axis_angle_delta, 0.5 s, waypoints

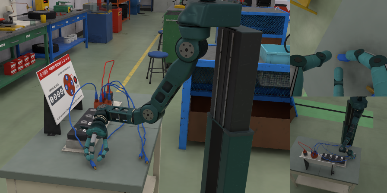R 466 -81 894, 23 62 -75, -26 -71 -66, 32, tips 0 -24 152, 21 12 152, -21 12 152. Base. Camera 574 1256 1659, -23 -91 -34, -97 23 3

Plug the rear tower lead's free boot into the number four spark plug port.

position: -0.1 0.3 -2.3; rotation: -0.62 0.26 0.74 4.9; gripper: 1.9; thumb: 0.0 0.8 0.0; index: -0.7 -0.4 0.0; middle: 0.7 -0.4 0.0
base: 0.0 0.0 0.0
